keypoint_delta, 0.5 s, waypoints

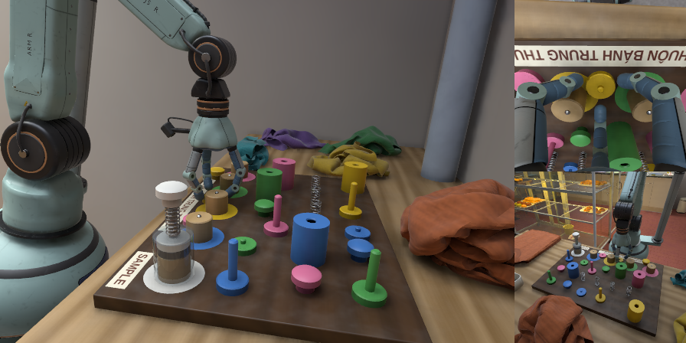R -79 251 646, 0 100 0, 63 0 78, 49, tips 0 -33 146, 28 16 147, -28 16 147. Base. Camera 297, 1 31 95, 100 -4 0

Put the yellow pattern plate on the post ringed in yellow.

R500514500516500520485500482t500507500i494496500m507495499 B500500500
